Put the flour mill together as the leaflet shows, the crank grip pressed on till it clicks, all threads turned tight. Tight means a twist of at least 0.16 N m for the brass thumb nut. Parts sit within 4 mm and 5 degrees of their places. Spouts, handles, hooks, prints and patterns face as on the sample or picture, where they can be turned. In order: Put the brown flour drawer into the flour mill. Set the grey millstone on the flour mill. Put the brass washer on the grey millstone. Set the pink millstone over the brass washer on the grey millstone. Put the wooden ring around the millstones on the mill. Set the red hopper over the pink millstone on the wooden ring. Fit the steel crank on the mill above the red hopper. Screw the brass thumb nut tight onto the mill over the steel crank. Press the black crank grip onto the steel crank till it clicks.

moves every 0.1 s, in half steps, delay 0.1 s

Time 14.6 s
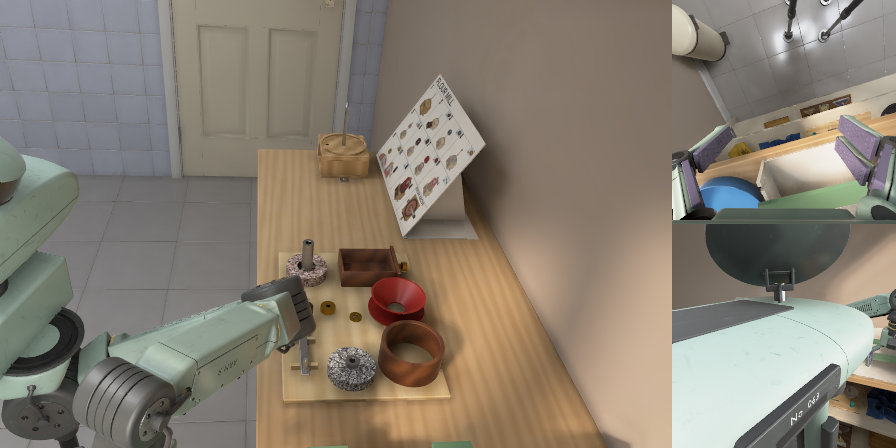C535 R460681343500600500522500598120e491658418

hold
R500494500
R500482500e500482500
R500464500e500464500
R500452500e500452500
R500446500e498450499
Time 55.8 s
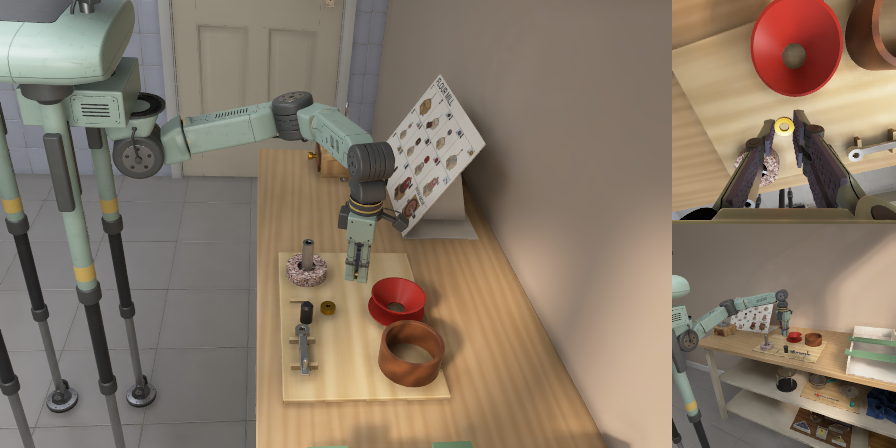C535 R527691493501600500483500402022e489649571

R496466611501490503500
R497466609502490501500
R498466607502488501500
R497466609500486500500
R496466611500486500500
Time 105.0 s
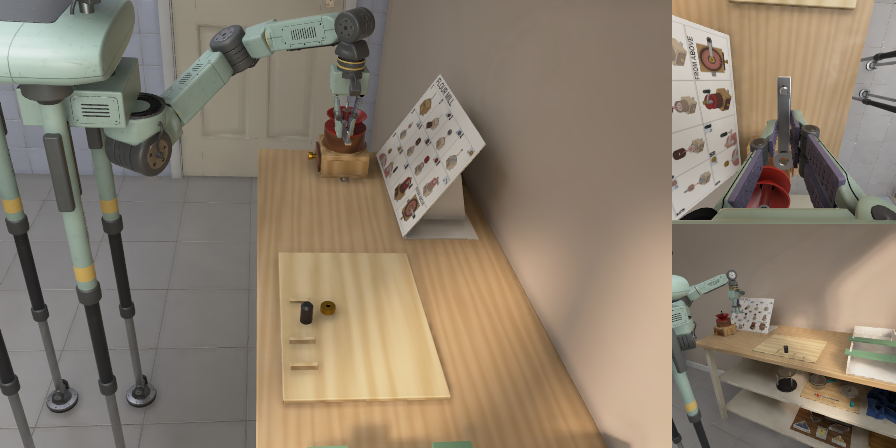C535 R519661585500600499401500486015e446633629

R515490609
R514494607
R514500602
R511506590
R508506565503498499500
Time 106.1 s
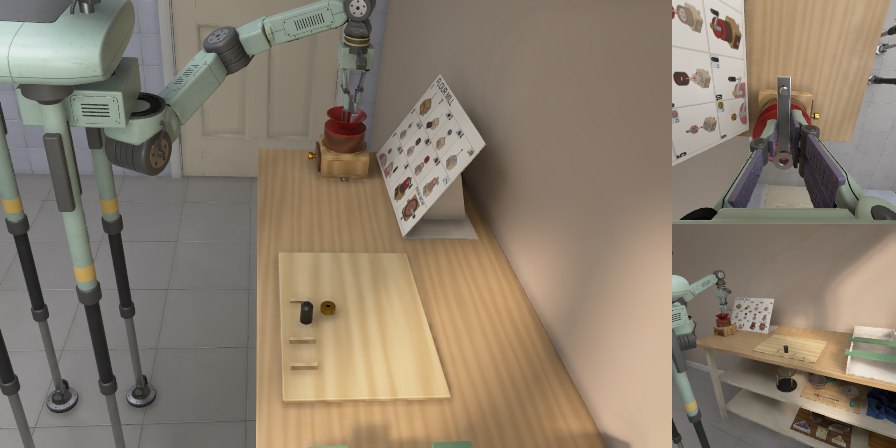C535 R523660624501600499401501485015e441636633

hold
R501508498
R501518498
R500526500e493500505
R500528500e485490503
R497526501e486494504
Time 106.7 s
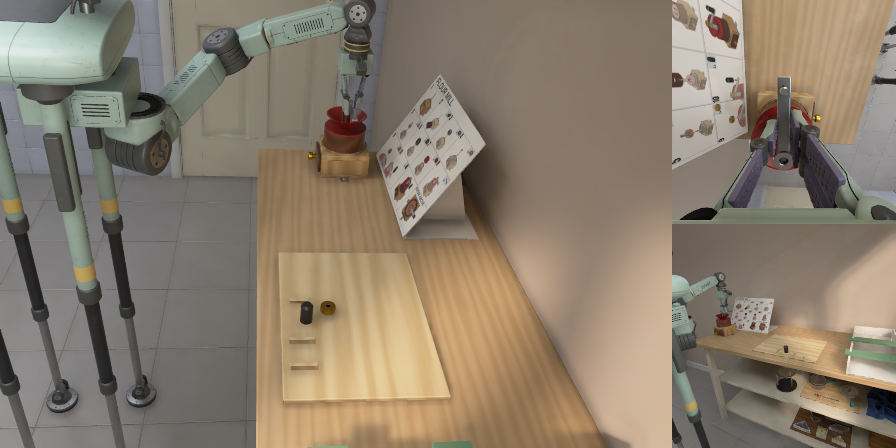C535 R524664624501600499401500485015e440637634

R497520501500500500500
R500512500
hold
hold
R500502500504500502500
R500504500510500503500
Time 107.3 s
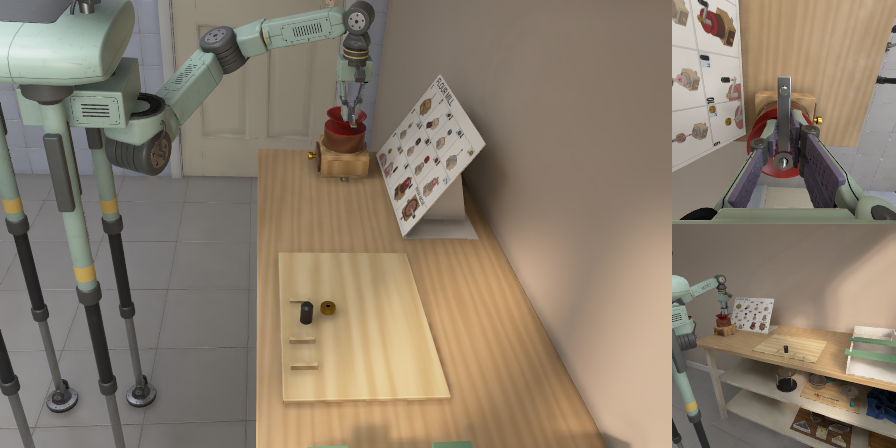C535 R523667624501600499401500485015e438637634

R501506498517500502500
R501508498521500502500
R500508500523500503500
R500506500523500503500
R500506500519500503500
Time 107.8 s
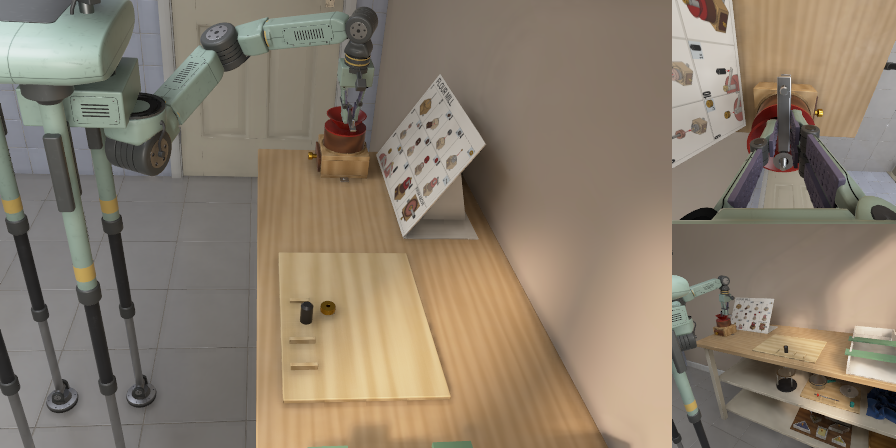C535 R523669624498599515401500485015e440633632

R500504500512500502515
R500502500
hold
R500500500500500500500
hold
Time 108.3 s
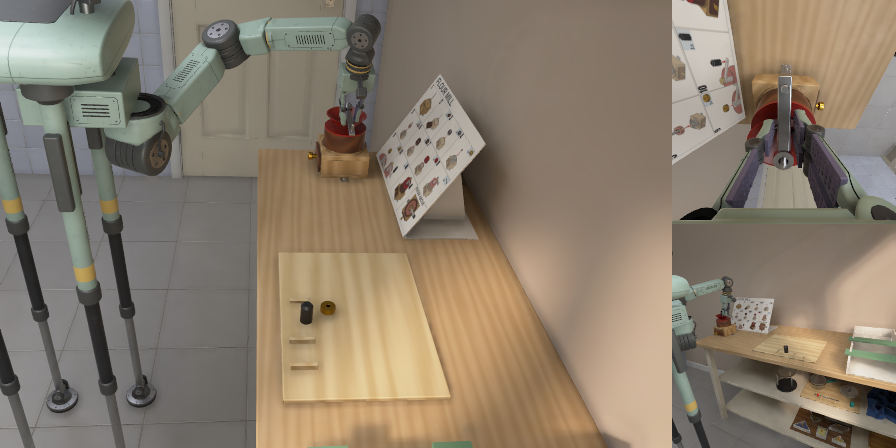C535 R523670624497597525401500485027e440631631

hold
R501498498
R501484498
R501470494498500499518
R504472466495494497500
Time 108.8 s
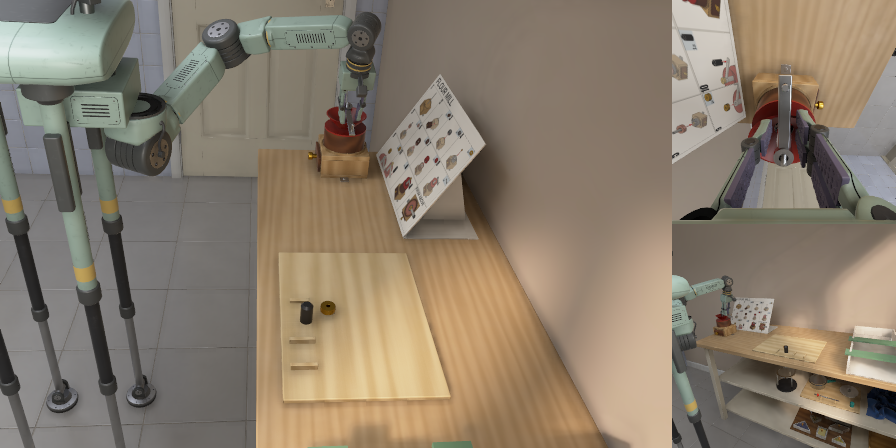C535 R524667624496597525401500485030e441631630

R508484434491486495500
R512502409486478493500
R514516397481472488500
R516524393477466483500
R515524390474462480500
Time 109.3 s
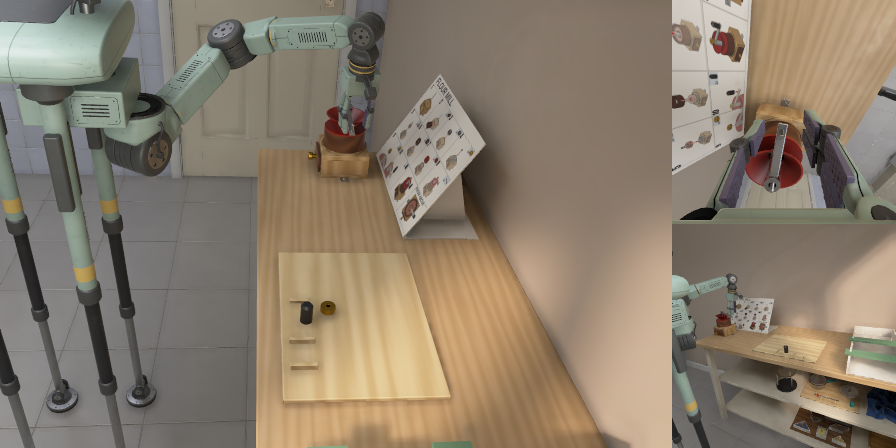C535 R526667603501599513406505467048e445630628

R514524392474460477500
R514524392473458474500
R510526390476458472500e506536514
R506526390479458471500e510536512
R502524393482460470500e507516504
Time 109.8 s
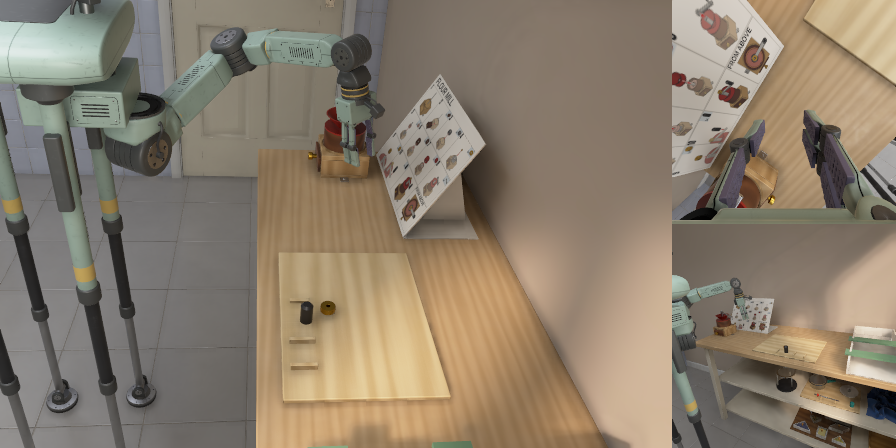C535 R530673574522598496427514433048e446635629

R499526391484462471500e519514494
R494526391487466473500e535518485
R492528394490470477500e546506468
R489528392494472486500e563500449
R483528391498472499500e581504428
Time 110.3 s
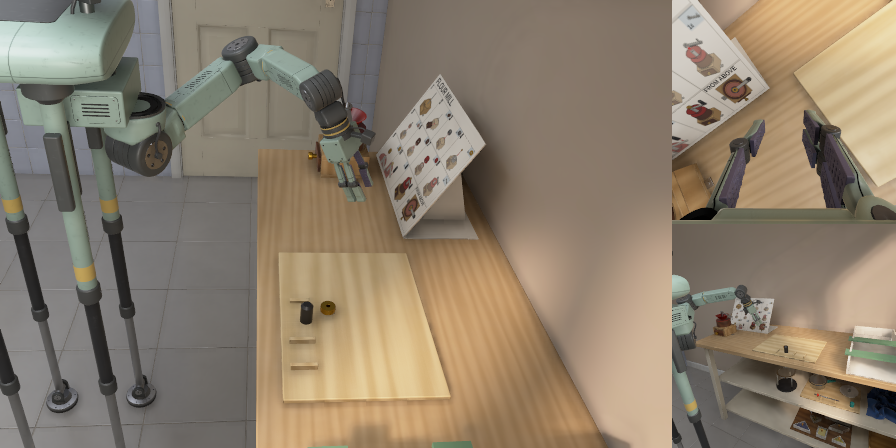C535 R529680546545589497456519412048e454639626

R481530395498466512500e585496407
R479530398496458520500e578486394
R478526400496454525500
R477528402493452526500
R476528404491450525500
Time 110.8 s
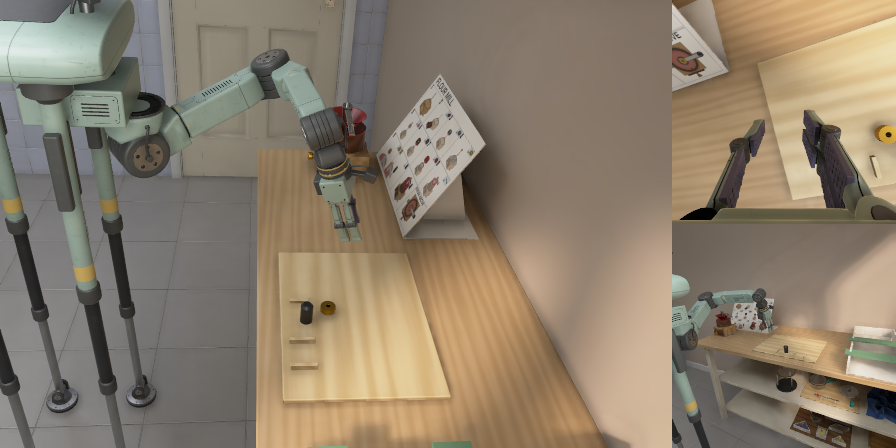C535 R523688518531595508487513402048e474637601

R475528406490450524500
R473526405486452522500
R473528402484452521500
R473528405483458518500
R475526414486466513500
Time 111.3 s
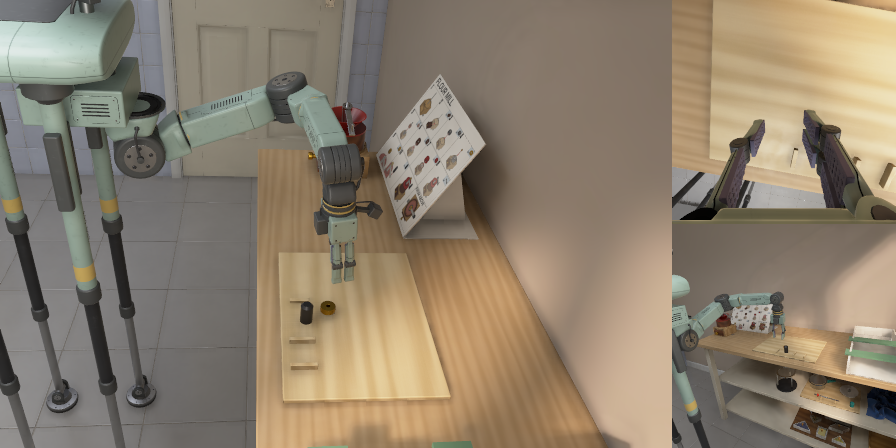C535 R517695492506600506530504405048e485640576

R481518438491478509500
R488512458494488503500
R497506480
R498502495497498501500
hold
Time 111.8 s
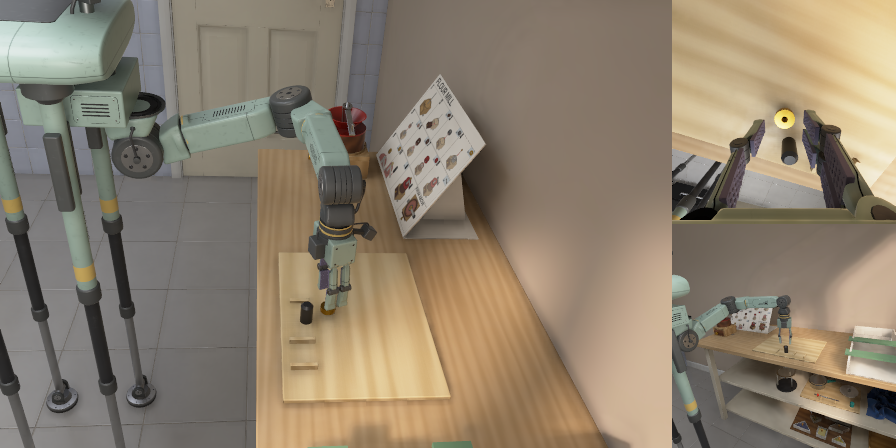C535 R513699480500600501543500410048e488644566

hold
R500510500
R501522498501502498500
R501530498
R500532500
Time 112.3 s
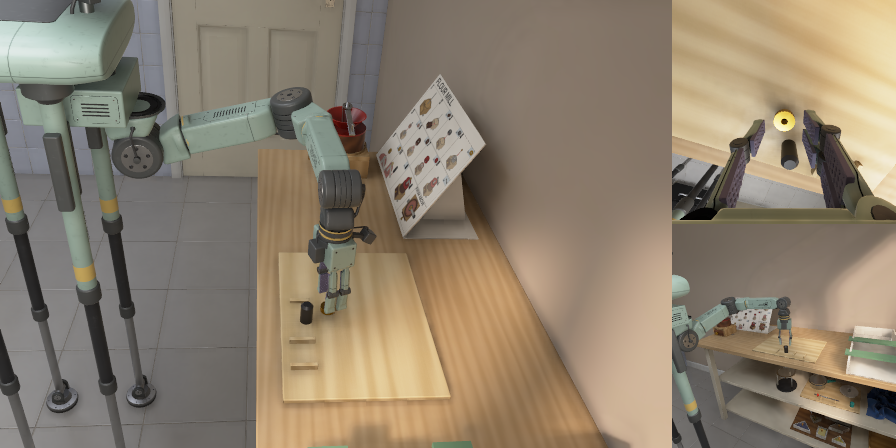C535 R513701480500600500543500410048e488645566

R499530502
R500522500
R500510500
R500504500
hold
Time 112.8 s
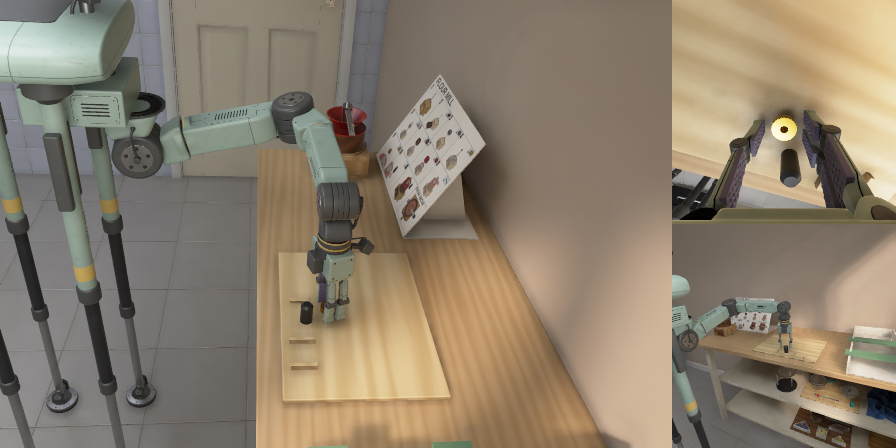C535 R513708479500600500543500410048e489648567

R500500500500500500460
R500500500500500500460
R500500500500500500460
R500500500500500500460
R500500500500500500465
hold
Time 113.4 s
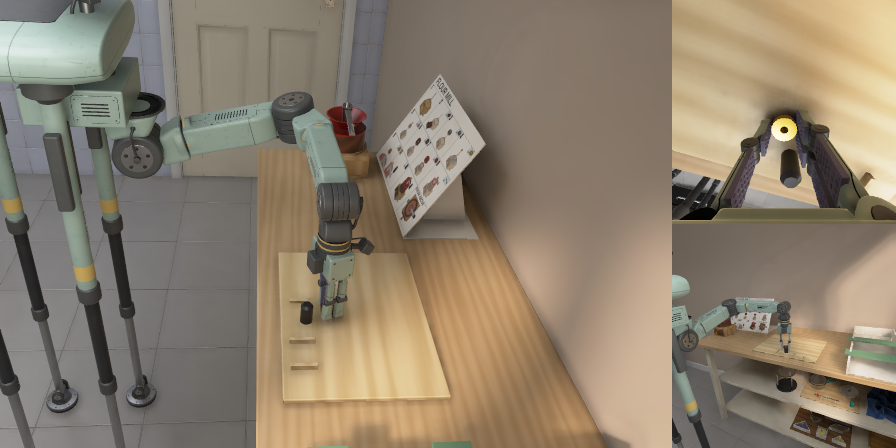C535 R513708479500600500543500410028e489648567

hold
hold
hold
hold
R500482500
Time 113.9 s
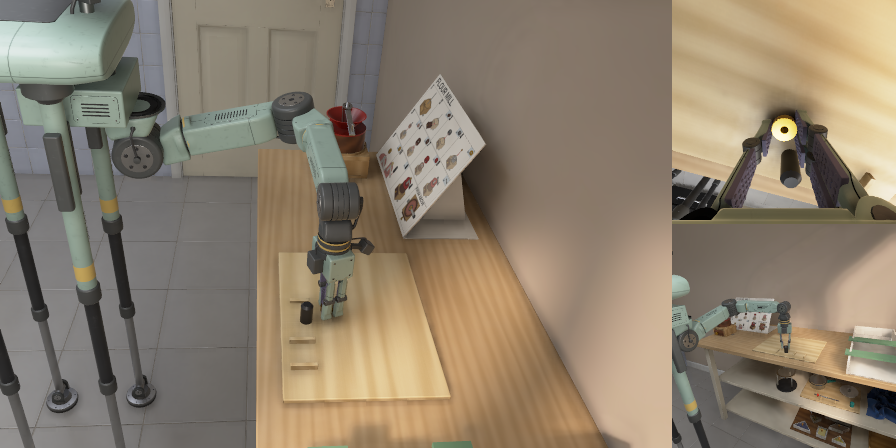C535 R513708479500600500543500410028e489648567

R501462503
R501440519500496500500e493480514
R502430539500492500500
R504436570500482500500
R506450591500474500500
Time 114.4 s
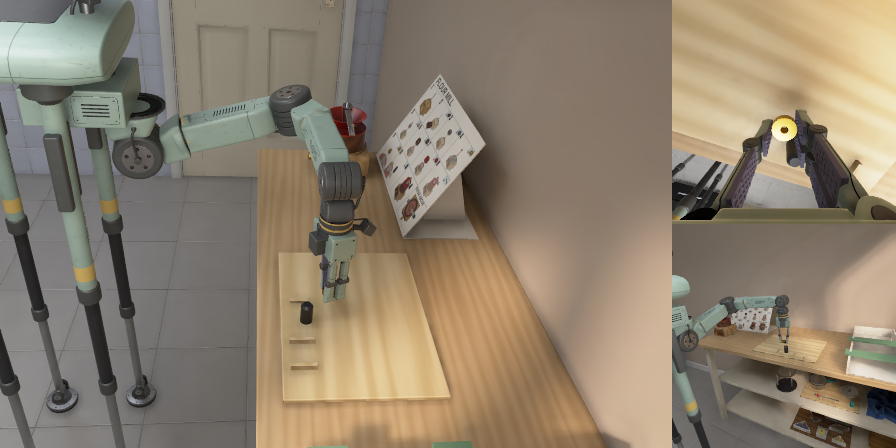C535 R513697484501600500546500411028e487643570

R506458605499468502500
R507460603501466503500
R507462599502464501500
R506464596502462501500
R504466590502460501500
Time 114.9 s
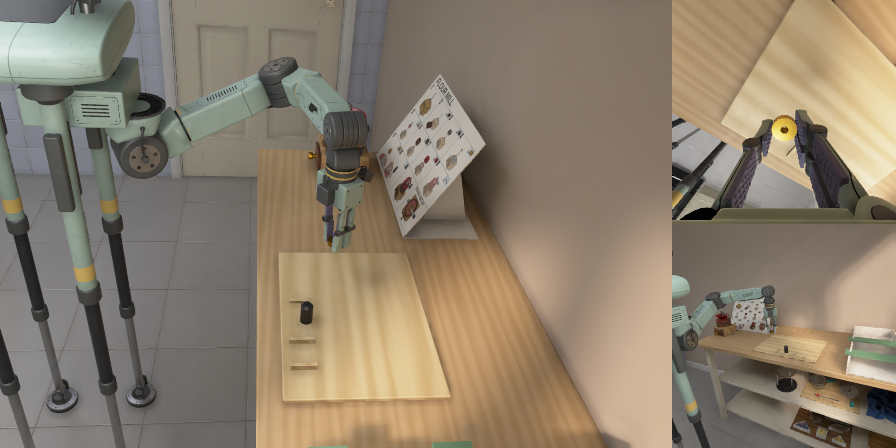C535 R515685509501600500569499427027e479636592

R505468584502462501500
R504468582500462500500e461486552
R504470582500462500500e462490550
R504472579502462501500
R505472577502462501500
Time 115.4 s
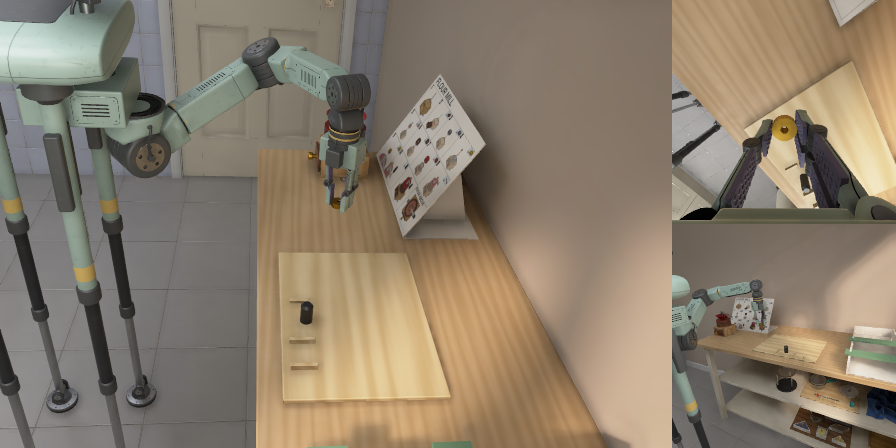C535 R516676532501600500590499456027e468632607

R506472575500462500500
R506474575500462500500
R504476574502464501500
R505476573502464501500
R506474575500462500500
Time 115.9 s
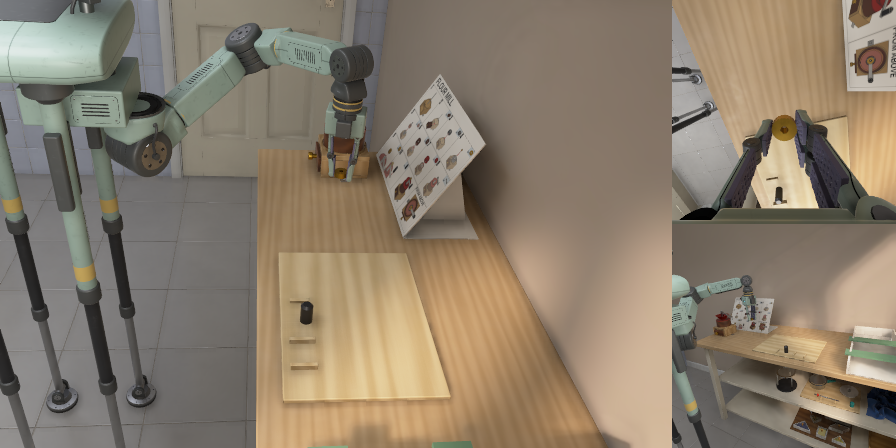C535 R517669552500600500599500490027e457627617

R504474574500462500500
R504476574500462500500e466492521
R506476575502462501500e470494518
R506476578502462501500
R505476577502464501500
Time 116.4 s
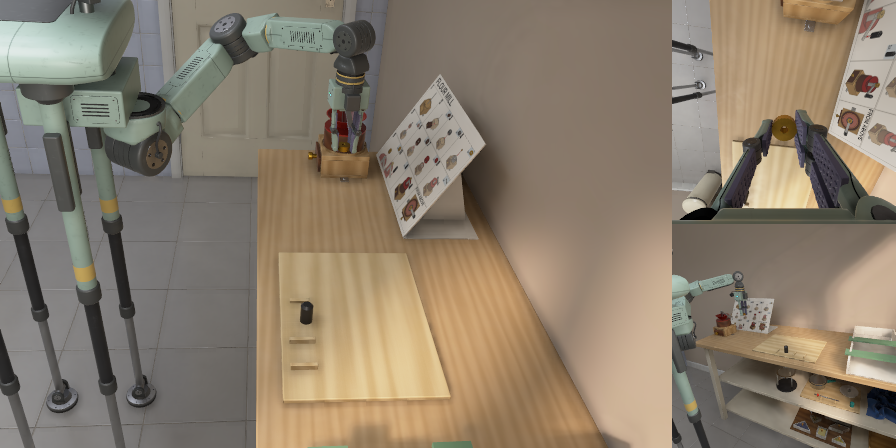C535 R518662573500600500597500525027e447624623

R504476579500462500500
R504476582500462500500
R505474584500462500500
R505474589503462499500
R506474591503462499500
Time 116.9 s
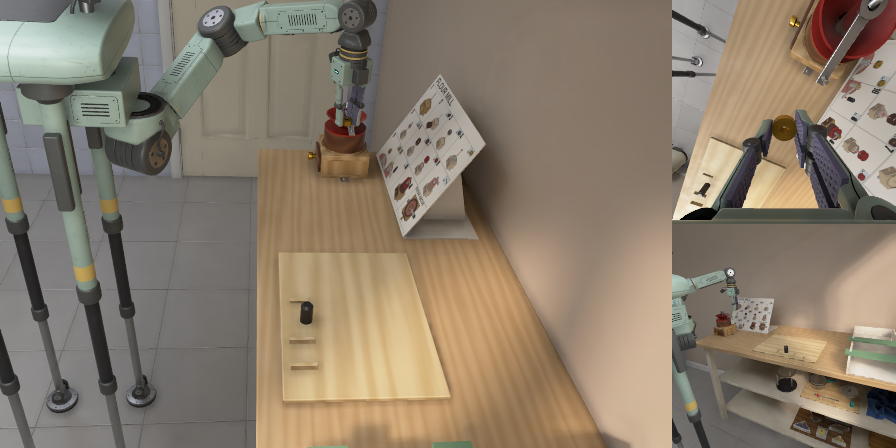C535 R519656594499600500582501557027e439621625

R506478596500464500500
R507490603500464500500
R506504609502464501500
R506520600503470499500
R504532586503476499500e501524516
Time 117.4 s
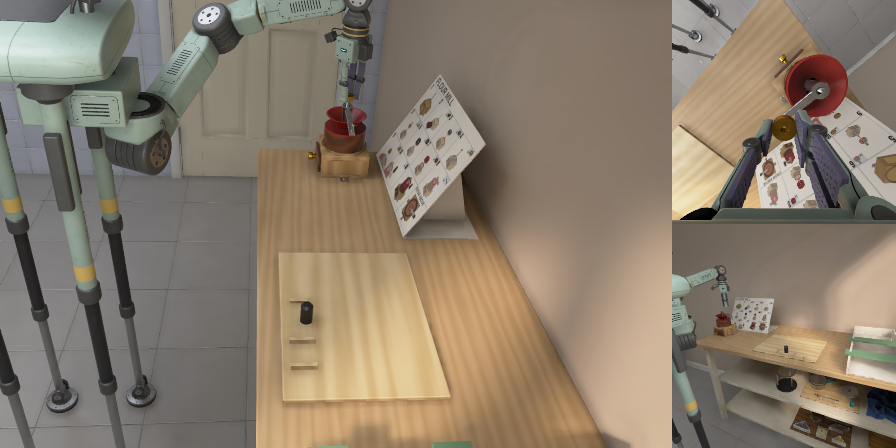C535 R521652621499600500558501581027e436621627

R505532564501482498500
R505522539500490500500
R501510519
hold
hold
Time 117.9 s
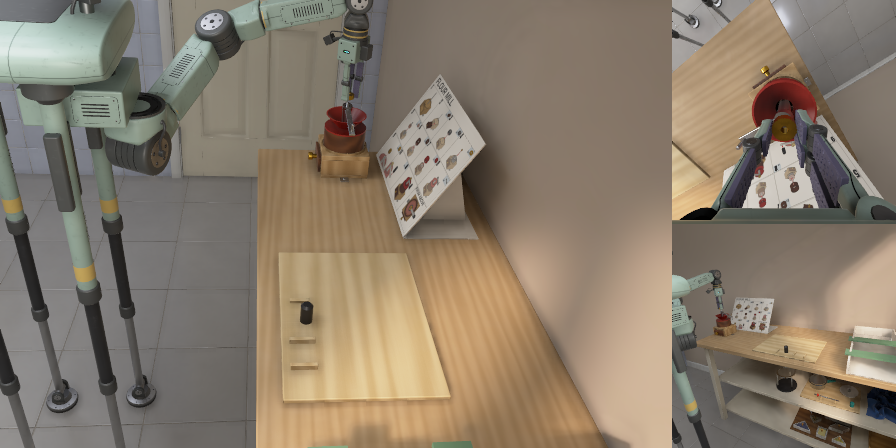C535 R522658636499600500546501589027e437625629

hold
R501508498
R500516500
R500522500
R500520500
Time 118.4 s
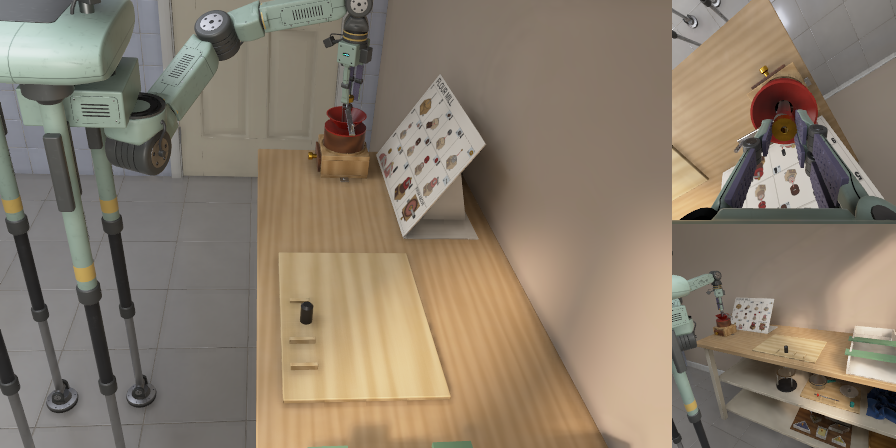C535 R522661636499600500547500588027e436626630

hold
R500504500
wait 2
R500504500500544500500
R500504500500590500500
R500504500500612500500
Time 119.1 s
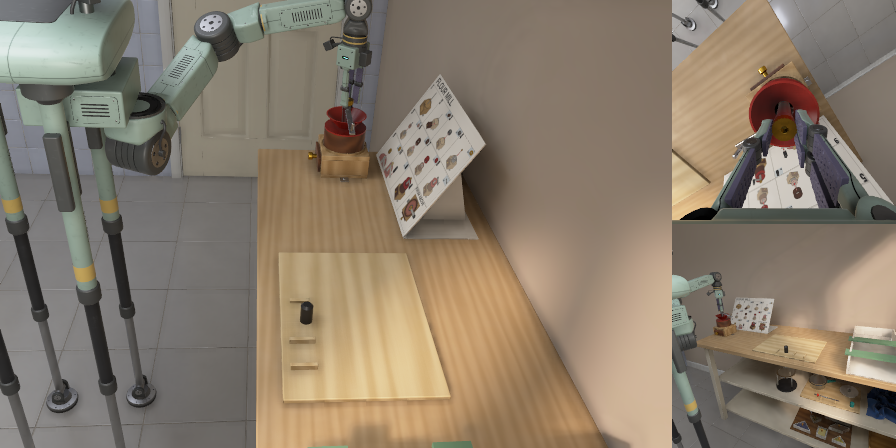C535 R522662635499600500549500587028e436627631

R500504500498616499500
R500504500498614499500
R500504500500614500500
R500504500500616500500
R502504501497616501500
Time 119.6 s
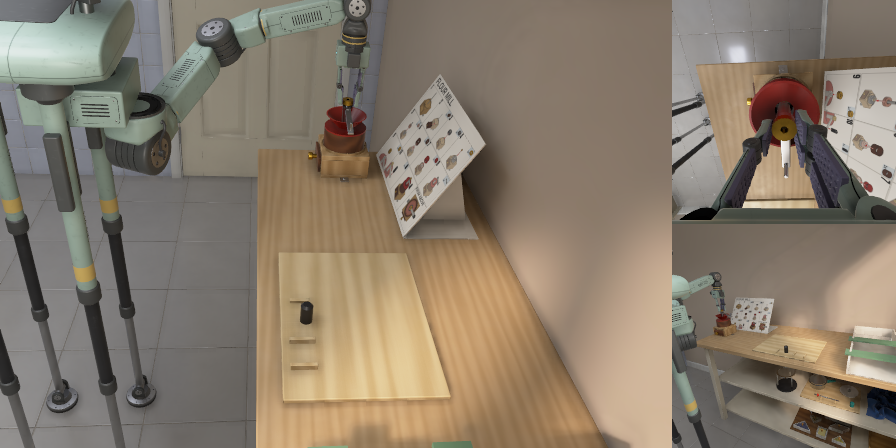C535 R522662636500600501600500495027e437631633

R502504501497616501500
R501504498500614500500
R501504498500614500500
R501504498499616502500
R501504498499616502500e500502500
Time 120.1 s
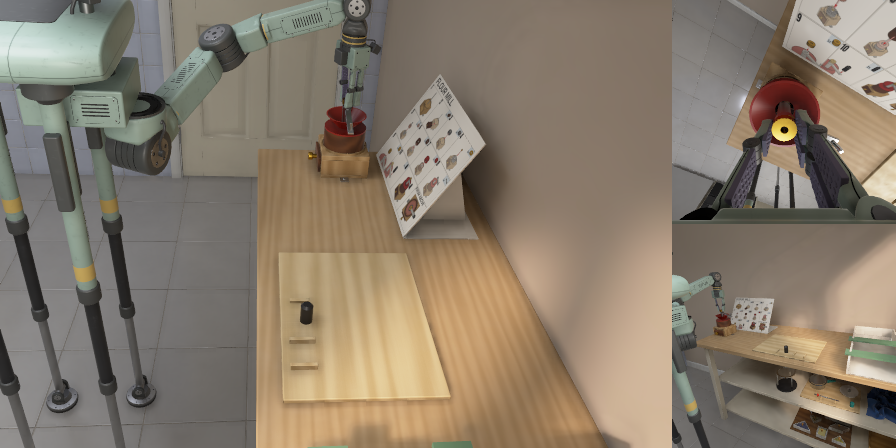C535 R522662636500600500547500412027e438635634

R501502498497614501500
R501502498499614502500
R501502498499612502500
R501502498497616501500e499492497
R501502498497616501500
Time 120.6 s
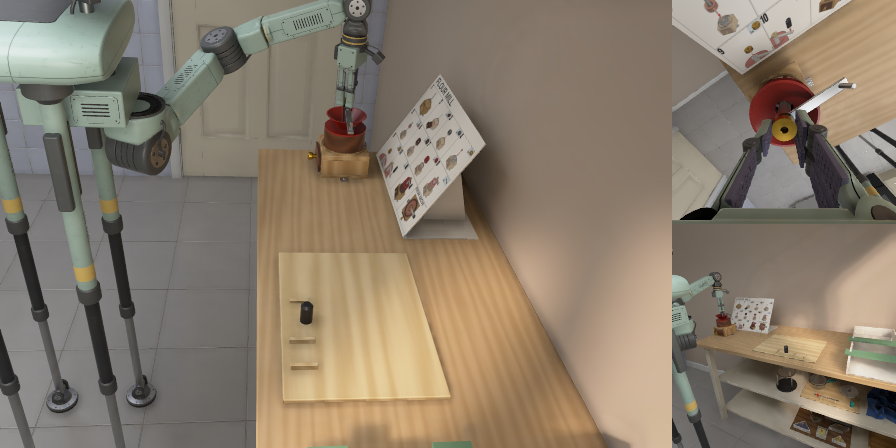C535 R522662636500600501457500410027e439637634

R499502497499612502500
R499502497499614502500
R498502499499616502500e500500500
R498502499499612502500e499490497
R498502499499610502500
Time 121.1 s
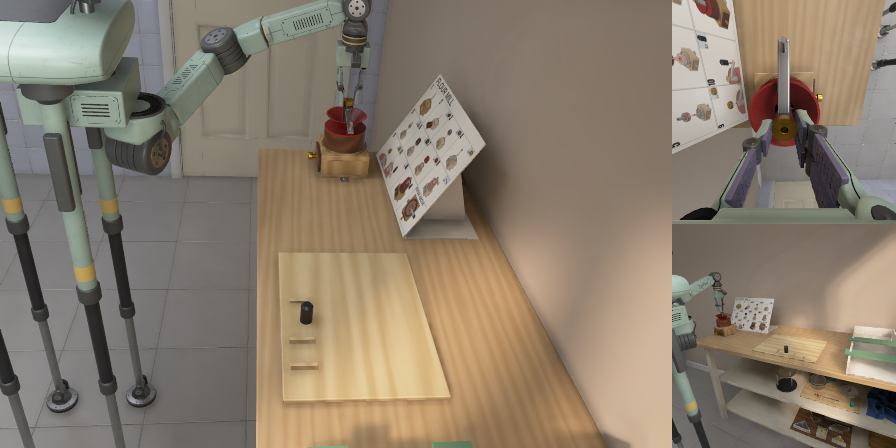C535 R522662636500600501400500503027e439636634

R498502499499614502500
R500502500499614502500
R500502500501608503500
R500502500501566503500
R500502500501526503500
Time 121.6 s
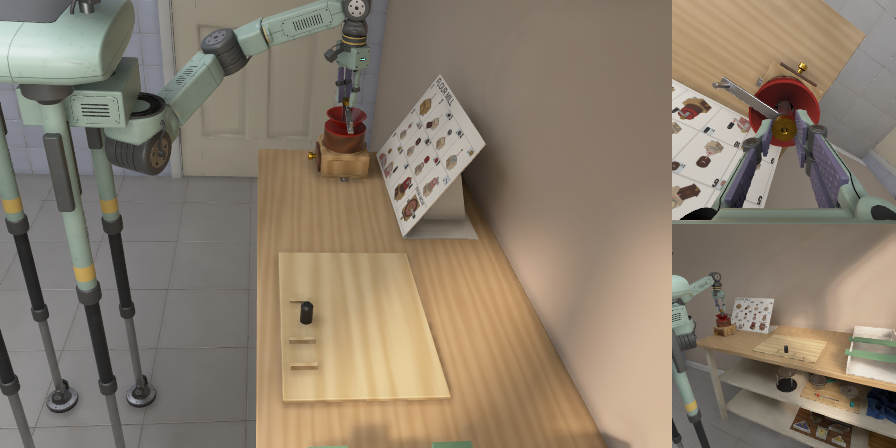C535 R522662636500600500449500586028e439638635

hold
hold
R500502500502500501510
hold
hold
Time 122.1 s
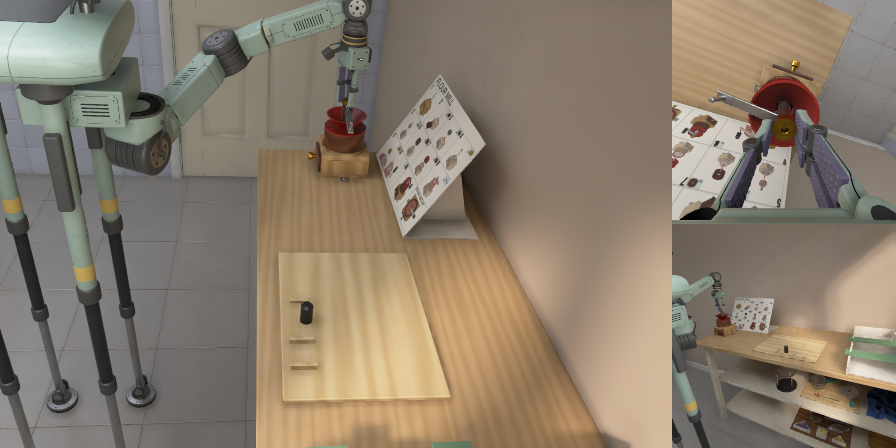C535 R522662635500600500460500591028e440638635

hold
R500498500500492500500
R500500500500454500500
R500500500500412500500
R499500502500390500500
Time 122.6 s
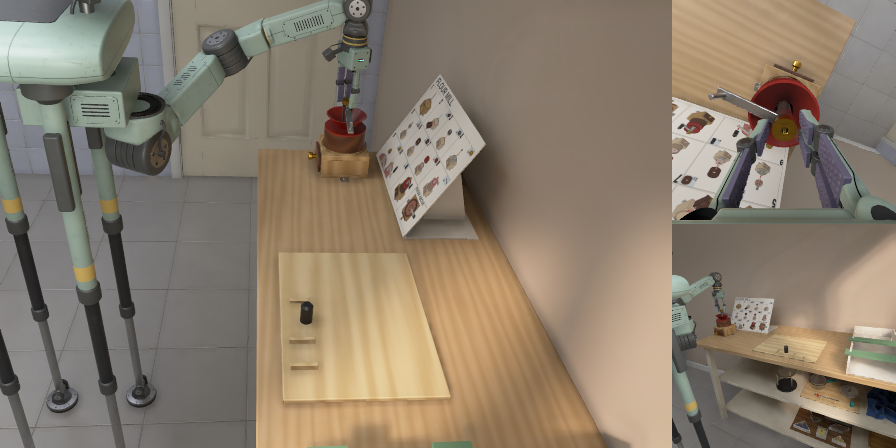C535 R522663635499600501448499586038e440638635

R499500502500390500500
R500500500500388500500
R501500498501388498500
R500500500501390498500
R500500500500390500500
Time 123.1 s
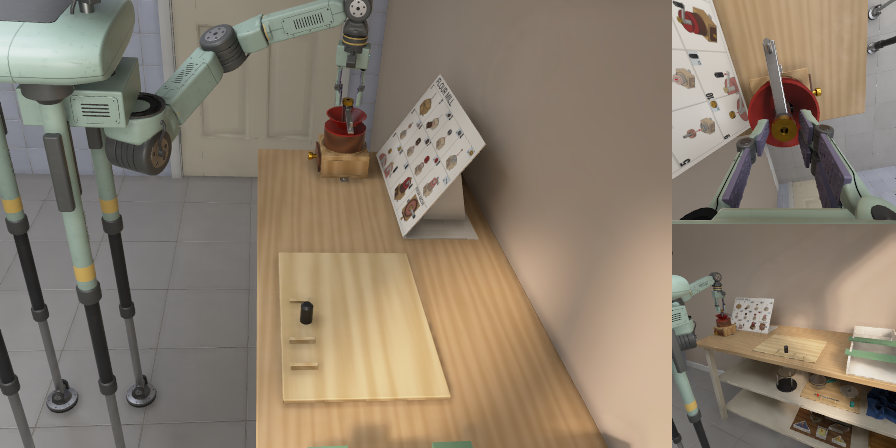C535 R522663636499600500401499511038e438635634

R500500500500386500500
R500500500500390500500
R499500502500390500500
R500500500500388500500e491476491
R498500499502388501500
